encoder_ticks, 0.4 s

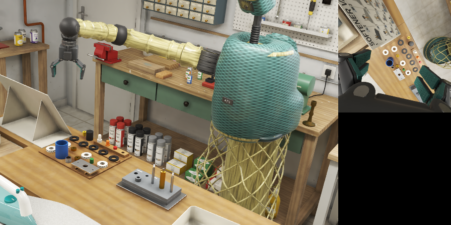R joints 105 67 90 91 -85 -104 -23, 739 -529 361, 1 -3 -100, -74 68 -3, 112. Torso joints 681. Camera 1878 1053 1042, -70 -59 -39, -67 74 9
3247,2809,3073,3085,1076,865,1787,112,681

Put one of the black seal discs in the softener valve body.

3275,2831,3011,3158,1098,906,1524,112,681
